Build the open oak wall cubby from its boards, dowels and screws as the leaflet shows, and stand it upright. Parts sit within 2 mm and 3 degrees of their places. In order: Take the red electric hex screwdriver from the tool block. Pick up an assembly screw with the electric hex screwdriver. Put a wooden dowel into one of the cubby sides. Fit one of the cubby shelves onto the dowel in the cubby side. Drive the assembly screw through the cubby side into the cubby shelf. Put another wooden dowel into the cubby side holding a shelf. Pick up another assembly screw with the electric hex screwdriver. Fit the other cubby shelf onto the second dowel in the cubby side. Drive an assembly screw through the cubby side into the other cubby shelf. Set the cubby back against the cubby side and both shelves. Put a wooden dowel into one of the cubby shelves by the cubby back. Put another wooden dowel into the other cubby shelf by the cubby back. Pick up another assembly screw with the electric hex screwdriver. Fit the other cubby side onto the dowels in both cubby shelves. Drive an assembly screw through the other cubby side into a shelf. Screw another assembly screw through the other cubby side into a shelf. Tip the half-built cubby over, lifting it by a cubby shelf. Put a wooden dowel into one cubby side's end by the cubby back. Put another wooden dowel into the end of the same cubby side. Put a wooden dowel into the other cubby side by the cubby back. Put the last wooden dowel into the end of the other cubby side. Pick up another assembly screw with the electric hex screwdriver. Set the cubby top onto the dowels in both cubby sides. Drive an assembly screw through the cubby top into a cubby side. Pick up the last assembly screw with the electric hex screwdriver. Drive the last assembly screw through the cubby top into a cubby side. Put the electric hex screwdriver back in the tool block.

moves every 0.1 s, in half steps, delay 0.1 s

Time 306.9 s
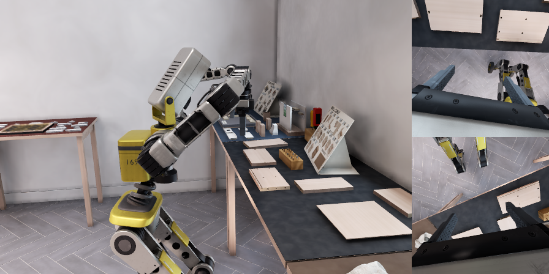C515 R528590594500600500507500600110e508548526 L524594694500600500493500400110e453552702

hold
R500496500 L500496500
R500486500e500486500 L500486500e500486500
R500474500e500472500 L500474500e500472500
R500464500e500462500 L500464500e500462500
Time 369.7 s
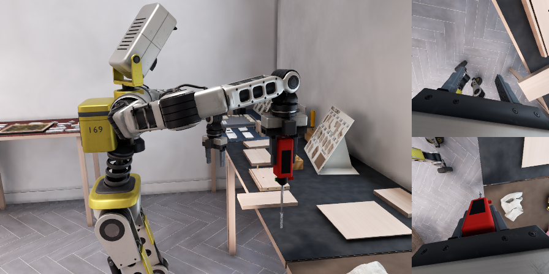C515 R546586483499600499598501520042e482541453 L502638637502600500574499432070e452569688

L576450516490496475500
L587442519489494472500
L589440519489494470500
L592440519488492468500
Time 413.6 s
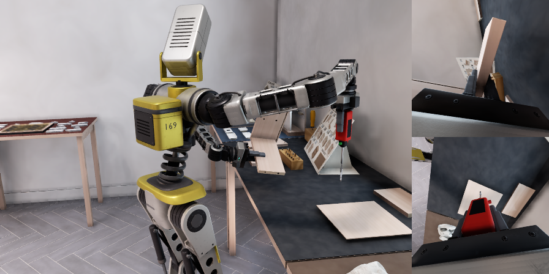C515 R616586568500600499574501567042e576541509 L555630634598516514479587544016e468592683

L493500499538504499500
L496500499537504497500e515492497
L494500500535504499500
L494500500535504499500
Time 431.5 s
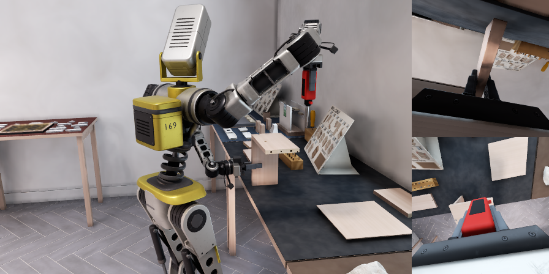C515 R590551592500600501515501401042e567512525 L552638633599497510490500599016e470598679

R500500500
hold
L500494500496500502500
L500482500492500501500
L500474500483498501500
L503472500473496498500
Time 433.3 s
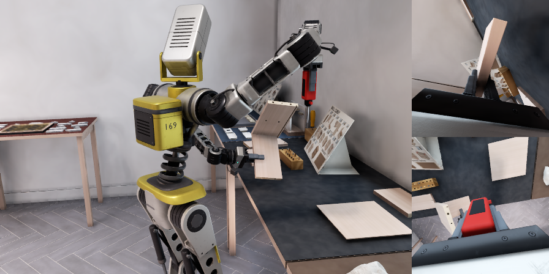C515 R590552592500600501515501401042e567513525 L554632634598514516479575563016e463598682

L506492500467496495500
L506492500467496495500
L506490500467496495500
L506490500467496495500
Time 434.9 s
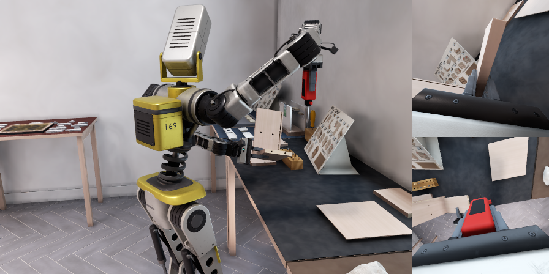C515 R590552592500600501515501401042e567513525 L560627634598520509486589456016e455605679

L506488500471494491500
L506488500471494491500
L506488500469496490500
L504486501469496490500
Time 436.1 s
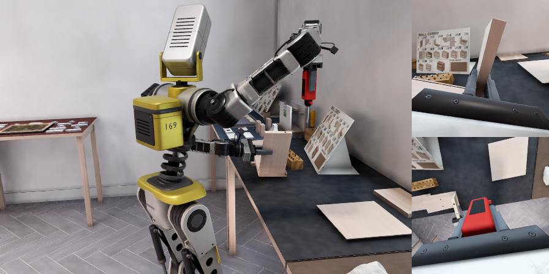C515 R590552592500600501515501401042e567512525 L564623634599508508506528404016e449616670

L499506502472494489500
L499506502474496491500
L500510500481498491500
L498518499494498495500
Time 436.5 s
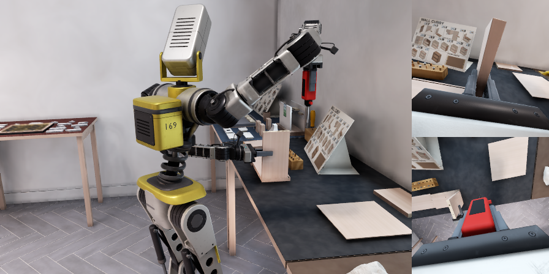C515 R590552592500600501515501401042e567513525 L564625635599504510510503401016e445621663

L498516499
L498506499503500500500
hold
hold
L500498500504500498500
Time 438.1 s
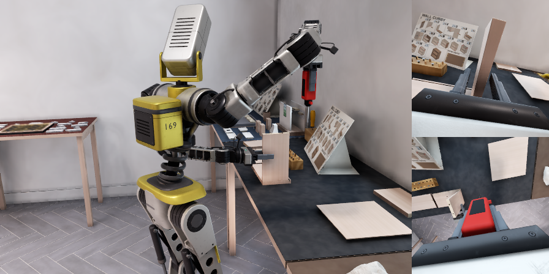C515 R590552592500600501515501401042e567513525 L564628635599503511511501401044e444622660

hold
hold
hold
L490502499497500500500
L476504498
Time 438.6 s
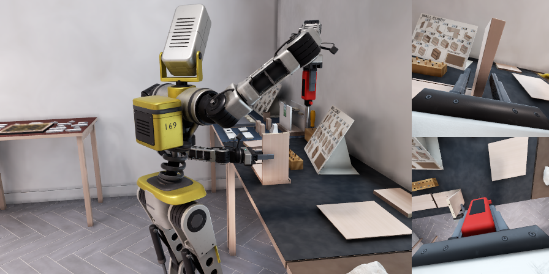C515 R590552592500600501515501401042e567513525 L564628635599503511511501401044e444623660

L459502496
L446498493
L446498493
L459498496
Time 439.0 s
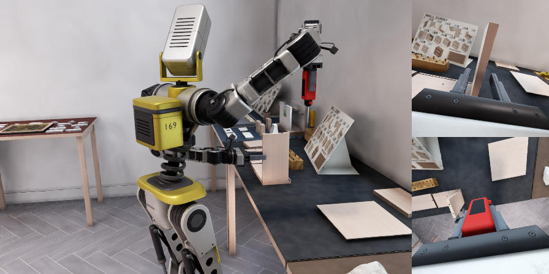C515 R590552592500600501515501401042e567513525 L554628633599503511511500401044e437622661

L474500499
hold
hold
L500500500499500502500
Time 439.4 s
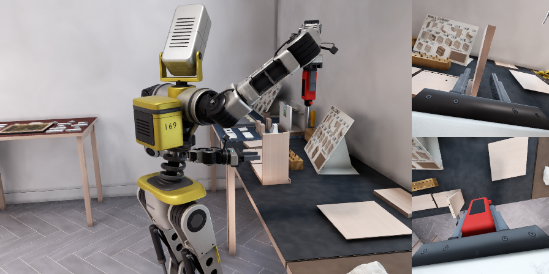C515 R590552592500600501515501401042e567513525 L549628633599503511511500401044e431622661

L495500503498500506500
L488502508498500511500
L483506514494500519500
L479510519492498528500
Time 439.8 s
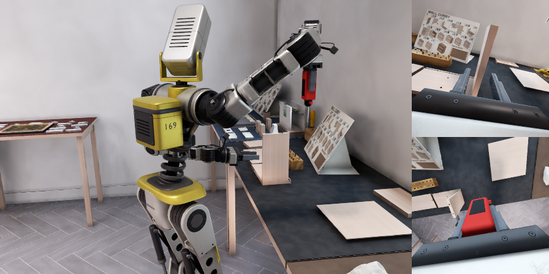C515 R590552592500600501515501401042e567513525 L548628634599510511511499401044e430620663

L482514527491498532500e508462552
L487520536490498533500
L495524546490498533500
L502526552490498533500
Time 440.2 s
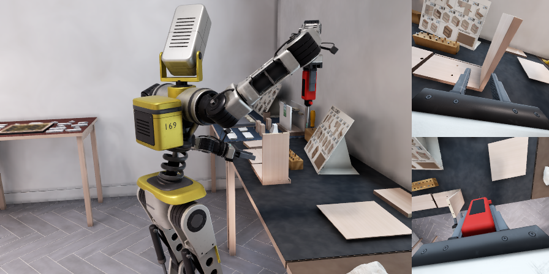C515 R590552592500600501515501401042e567512525 L544632641593534511513495401044e431613673

L510530559491498535500
L518532565491498535500
L525532572488496535500
L528530577488496535497
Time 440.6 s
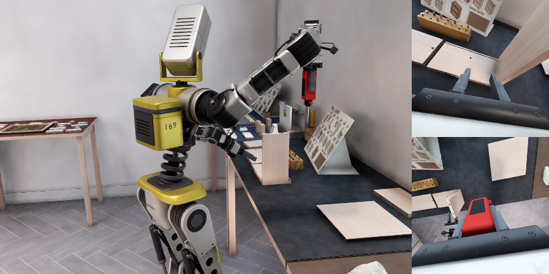C515 R590552592500600501515501401042e567512525 L547638655581557509517492402044e437603682

L530528579491496535500
L531524580491496535481e558454521
L530520579491496535500e564456515
L528514577493494533500
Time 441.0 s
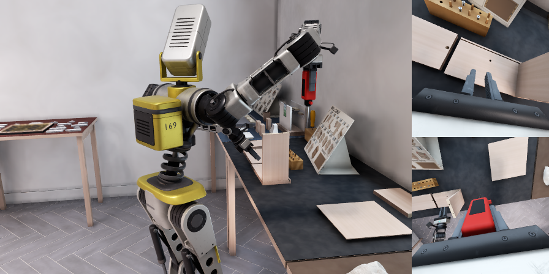C515 R590552592500600501515501401042e567512525 L554644673563577507522491403022e449593688

L522508572493494533500
L516500567491494535500
L507490559493494536500
L501484551494494534500
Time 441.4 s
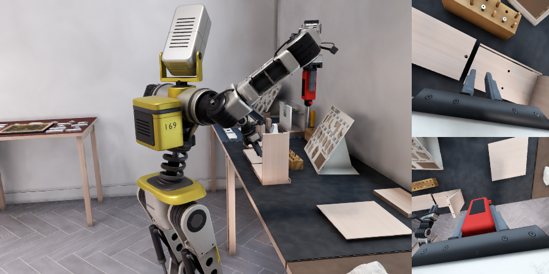C515 R590552592500600501515501401042e567513525 L559645689541591504529491405022e463586688

L492476546495494533500
L485468539495494533500
L477462530495494533500
L473462522497494531500
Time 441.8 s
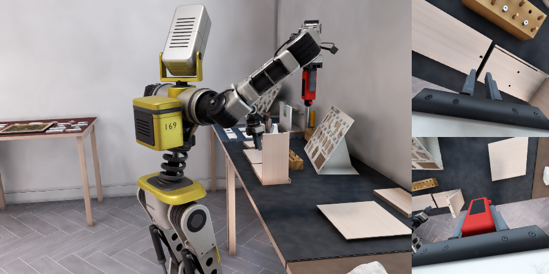C515 R590552592500600501515501401042e567513525 L557639698516599501535495406022e476579685

L476468516499496523500
L482478508500496516500
L489488504
L497496500500500503500
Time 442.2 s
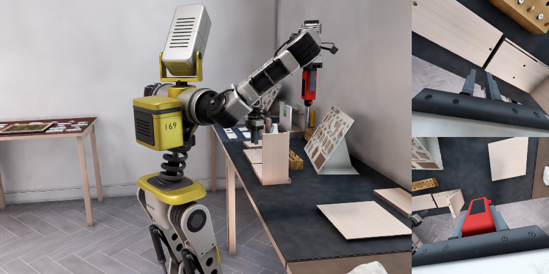C515 R590552592500600501515501401042e567513525 L552633701500600500538500408022e482573683

hold
hold
B500500499
B504500490
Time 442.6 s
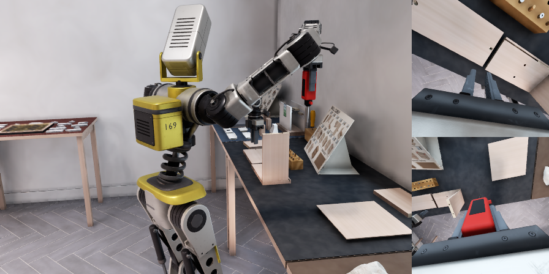C515 R590552592500600501515501401042e567513525 L552633701500600500538500407022e483573682

B512500474
L504500498 B519499457
R506500500 B524499445
R503498497 L504500498 B526499440
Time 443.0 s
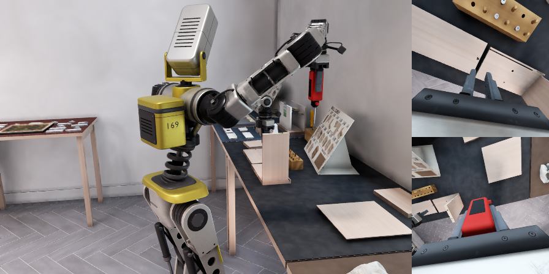C515 R596552583500600501506501400042e567513520 L569633696500600500529500404022e495573683

B526499442
B522499450
B515499464
L496498502 B507499482
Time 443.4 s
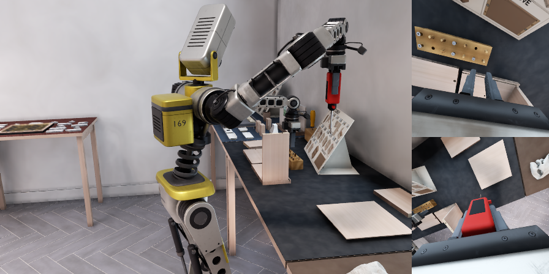C515 R606552567500600501489501401042e565513509 L598633682499600500512500401022e523573682

hold
R496496505 L495500503
hold
hold
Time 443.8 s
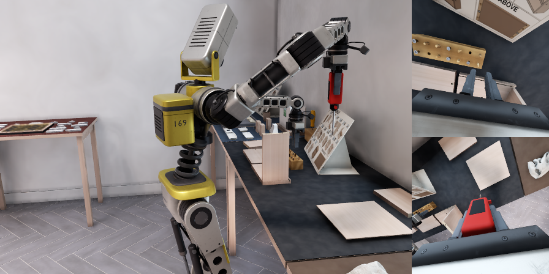C515 R606551565500600501487501401042e565513507 L599633681500600500511500401022e528573682

hold
hold
hold
L499510502
L497520503
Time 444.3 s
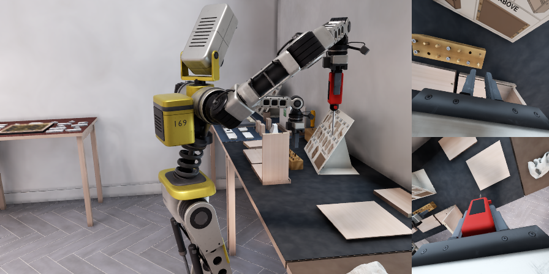C515 R606551565500600501487501401042e565513507 L599633681500600500511500401022e528573682

L495532506
L495538509500498500500
L496536507
L497524503
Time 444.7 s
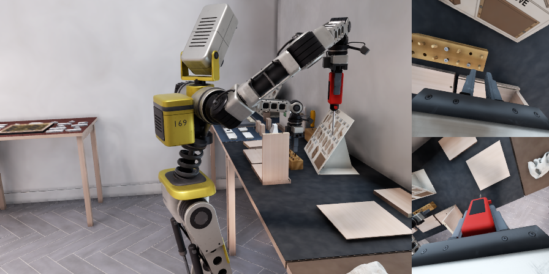C515 R606551565500600501487501401042e565513507 L599639682500600500511500401022e527576681

L497512503
hold
hold
L500500500
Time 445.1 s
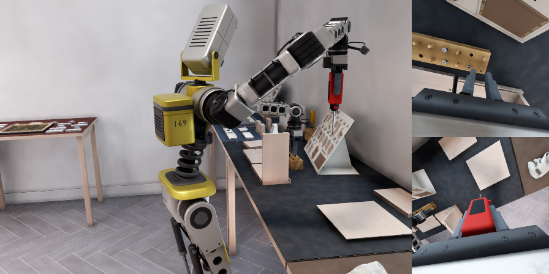C515 R606551565500600501487501401042e565513507 L598643682500600500512500401022e527578681

L500502500
L501514498
L500526497498500499500
L500530497
L500526500
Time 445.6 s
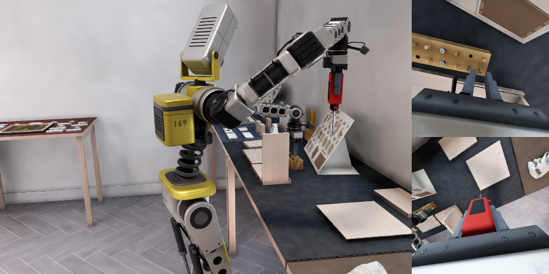C515 R606551565500600501487501401042e565513507 L598646682500600500512500401022e527579680

L500514500
hold
hold
L500500500500500500478
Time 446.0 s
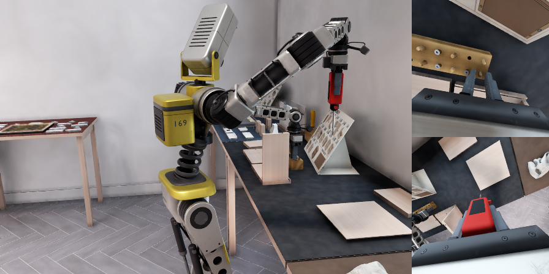C515 R606551565500600501487501401042e565513507 L598649682500600499512499401022e527581679

hold
hold
hold
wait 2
L500484500
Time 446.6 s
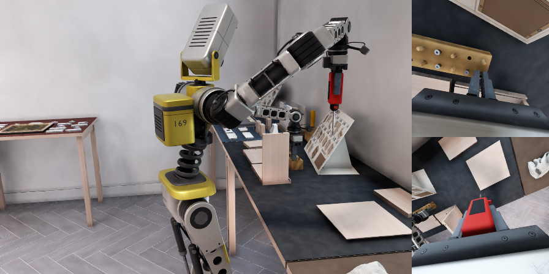C515 R606551565500600501487501401042e565513507 L598649682500600499512499401006e528581679

L498468499
L493452496
L482448487
L460464473e460488547
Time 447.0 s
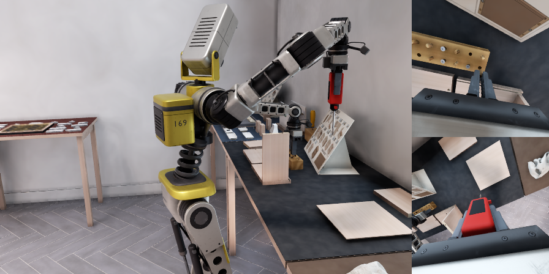C515 R606551565500600501487501401042e565513507 L597641681501600500512500401006e526579682

L436488461
L429518457
L432540457
L437550459
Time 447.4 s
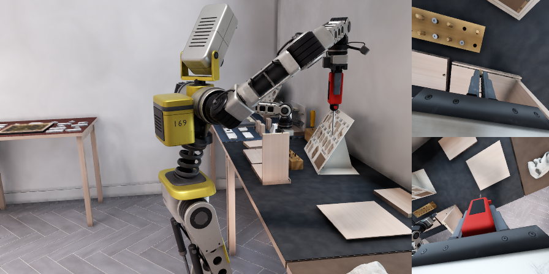C515 R606551565500600501487501401042e565513507 L584641673501600500512500401006e516579692

L443546465
L458532472500500500500
L472520481
L485510490
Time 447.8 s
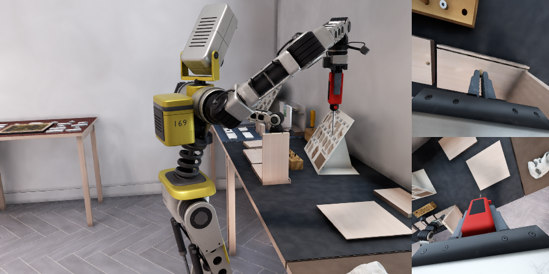C515 R606551565500600501487501401042e565513507 L573650666501600500512500401006e508584695

hold
hold
L500510500
L500520500
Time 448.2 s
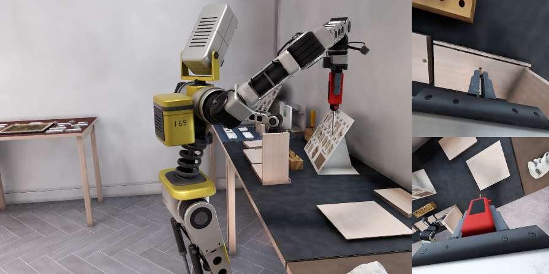C515 R606551565500600501487501401042e565513507 L572651665500600500512500401006e507585696

L499524502
L499522502
hold
L500510500
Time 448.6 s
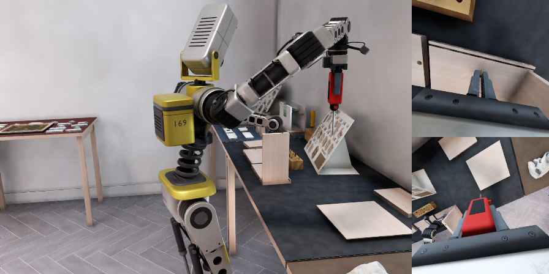C515 R606551565500600501487501401042e565512507 L572654665501600500512500401006e507587695

hold
hold
L500504500e502494501
L498500499500500500511
hold
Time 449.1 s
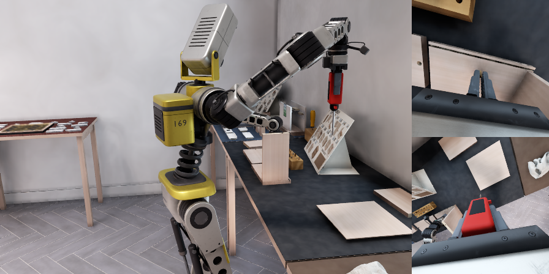C515 R606551565500600501487501401042e565512507 L572655665501600500512500401006e507586695

hold
hold
L502498501
L502492501
L500484500
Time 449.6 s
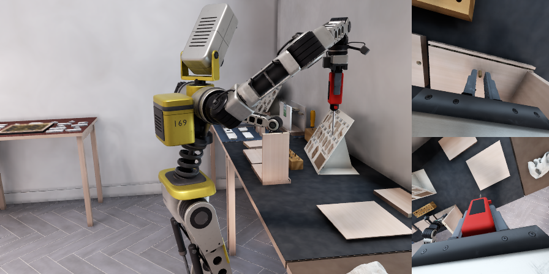C515 R606551565500600501487501401042e565512507 L572655665501600500512500401017e507586695

L499482502
L499484502500500503500
hold
L500498500500500500500
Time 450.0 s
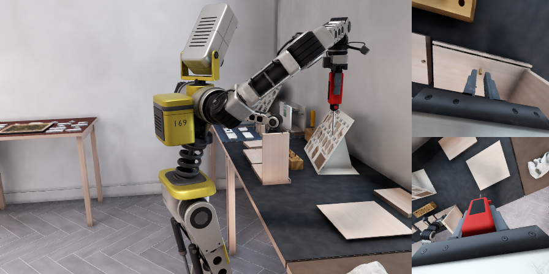C515 R606551565500600501487501401042e565512507 L572651666500600500512500401017e507585695

hold
L500500500500500500483
hold
hold
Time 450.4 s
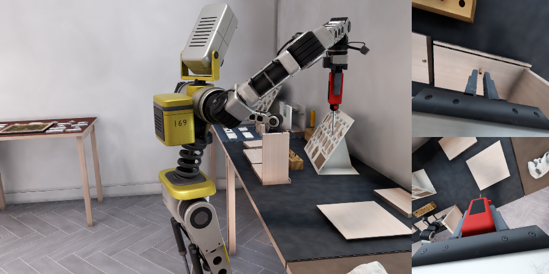C515 R606551565500600501487501401042e565512507 L572651665500600500512500401000e508584695

hold
L500504500
L500512500
L498520499
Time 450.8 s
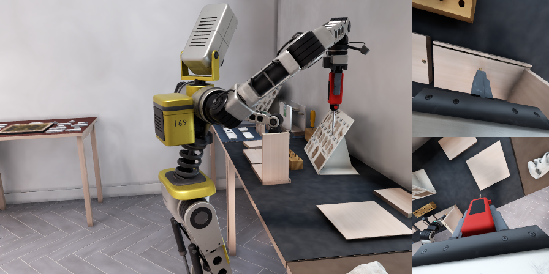C515 R606551565500600501487501401042e565512507 L572651665500600500512500401000e508585695

L498522499
L498528499
L498534499
L497532500
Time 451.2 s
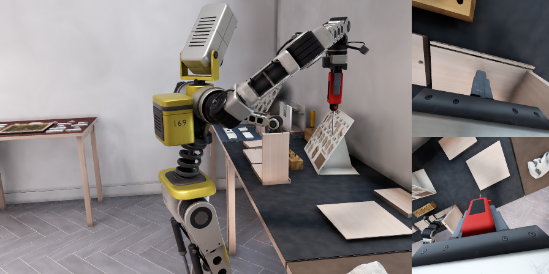C515 R606551565500600501487501401042e565512507 L572654665500600500512500401000e508586695

L497532500
hold
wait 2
L498502499
L498474499500500500500
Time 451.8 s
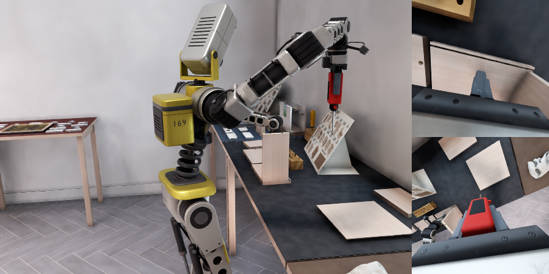C515 R605551565500600501487501401042e565512507 L573654666500600500512500401000e508586695

L502456501
L500458500
L500478500
hold
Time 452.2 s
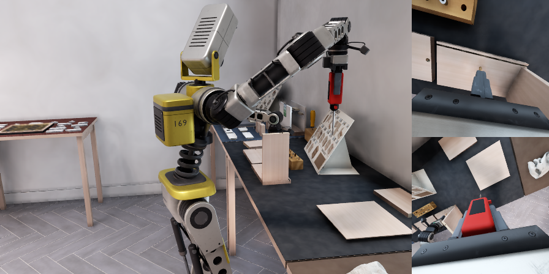C515 R606551565500600501487501401042e565512507 L572647665501600500512500401000e507584696

L500500500
hold
B500500501
B500500506
B500500517
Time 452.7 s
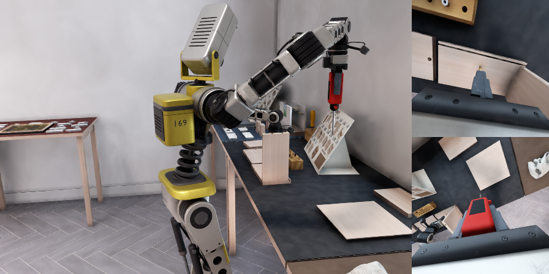C515 R606551565500600501487501401042e565512507 L572646666500600500512500401000e507583696

B500500530
R499498504 L497500503 B500500541
B500500551
B500500559
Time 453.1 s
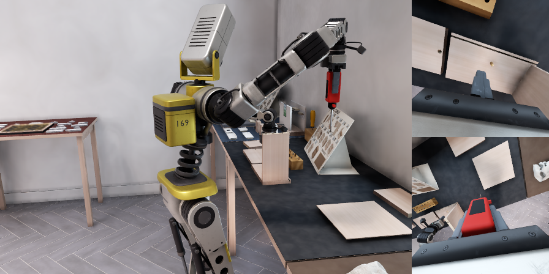C515 R607551576500600501496501400042e571512515 L565646673500600500520500402000e497583698

B500500566
R499498502 B500500572
B500500575
B500500575
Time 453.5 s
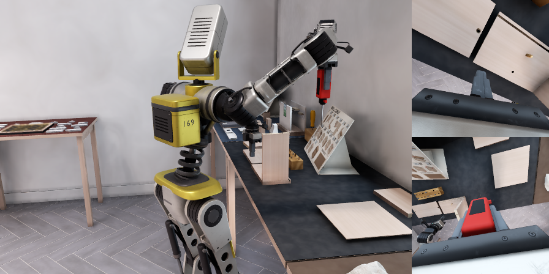C515 R605551602500600501516501401042e582512535 L544646688500600500539500408000e473583699

B500500574
L498500499 B500500571
B500500566
B500500559
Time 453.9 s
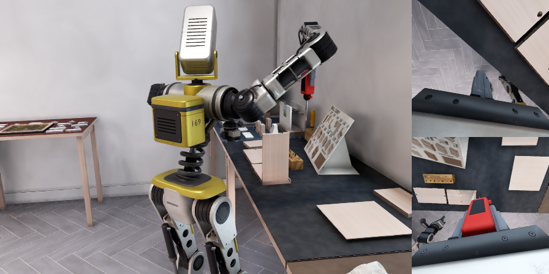C515 R597551630499600501538501407042e590512559 L518646700500600500559500419000e446583695

B500500550
R501498498 B500500540
L503500500 B500500529
B500500517
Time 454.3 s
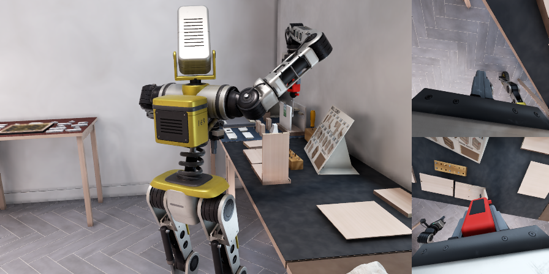C515 R587551648499600501552501415042e592512577 L498646705500600500571500430000e428583688

R503498497 L503500500
hold
hold
hold
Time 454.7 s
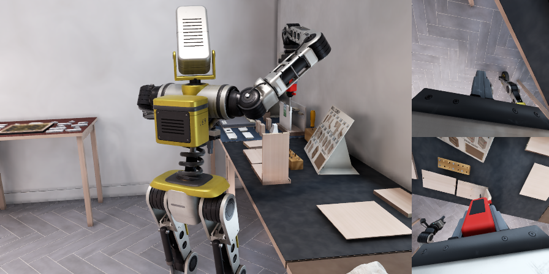C515 R586551651499600501555501416042e592512580 L495646705500600500573500432000e426583686

hold
R502510510500504500500
R506526521500508500500
R511546533500512500500
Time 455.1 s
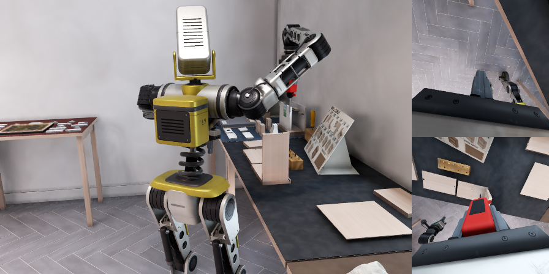C515 R586553652499600501553501415042e592513581 L495646705500600500573500432000e426583686

R515562544500514500500
R515572553500516500500
R515576556500520500500
R515576556500520500500
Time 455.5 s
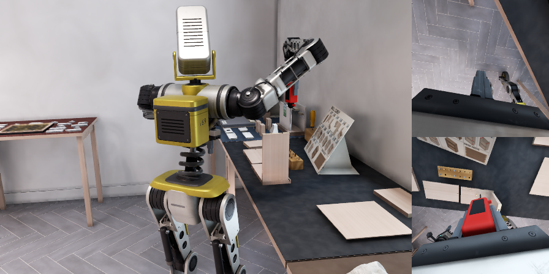C515 R589568663499600501543501410042e592517589 L495646705500600500573500432000e426583686

R517576557500520500500
R517576557498520499500
R517576557498520499500e490552560
R517576557500518500500e487556558
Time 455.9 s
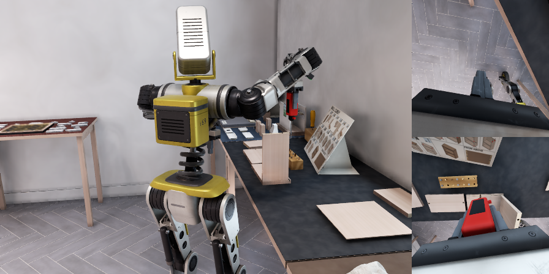C515 R593585675499600499528499404042e591525602 L495646705500600500573500432000e426583686

R515576556501518498500
R514568551501518498500
R512560544500516500500
R509546529500510500500
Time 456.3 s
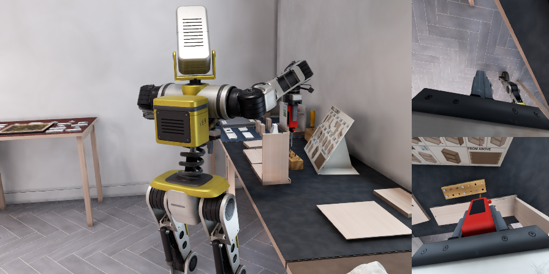C515 R597602687500600499515499401042e587537615 L495646705500600500573500432000e426583686

R504530514
R502512504
hold
hold
